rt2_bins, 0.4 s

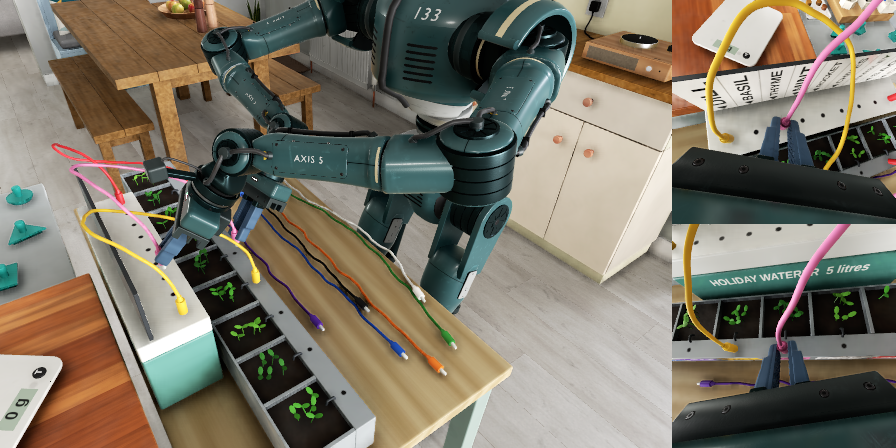R 480 -12 113, 63 10 -77, 17 -98 1, 13. L 632 78 201, 58 -27 -77, -43 -90 0, 12. Base. Camera 727 670 673, -45 -65 -61, -82 57 0

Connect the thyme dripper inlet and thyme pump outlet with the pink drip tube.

0 133 129 128 129 128 128 254 130 127 124 129 128 129 255 128 128 128
